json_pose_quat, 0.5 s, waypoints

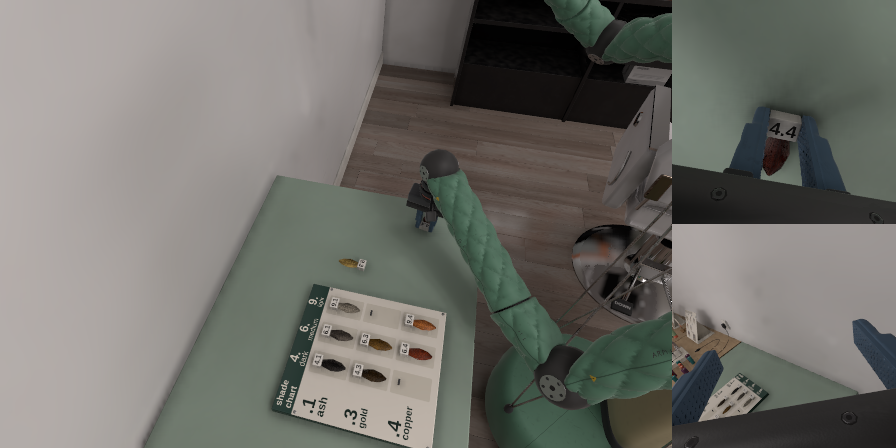R 751 -421 578, 62 78 -9, 76 -63 -14, 110. L 634 -96 16, 0 0 -100, 99 -15 0, 25. Base. Camera 647 667 916, 19 -60 -78, -96 -29 -1
{"right": {"position": [0.751, -0.421, 0.578], "rotation": [0.332, -0.687, -0.274, -0.586], "gripper": 0.110}, "left": {"position": [0.634, -0.096, 0.016], "rotation": [0.002, 0.757, 0.653, 0.001], "gripper": 0.025}, "base": [0.000, 0.000, 0.000]}

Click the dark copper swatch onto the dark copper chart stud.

{"left": {"position": [0.635, -0.093, 0.035], "rotation": [0.003, 0.757, 0.653, 0.000], "gripper": 0.000}}
